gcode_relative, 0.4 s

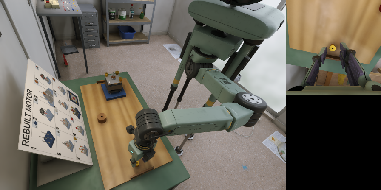R 760 90 60, 0 -1 -100, -99 14 0, 36. Base. Camera 975 207 646, -58 -42 -69, -68 72 14

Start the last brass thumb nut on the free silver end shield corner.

G91 G1 X0.8 Y1.4 Z-1.5 A0.3 B-0.1 C0.8 S35.5
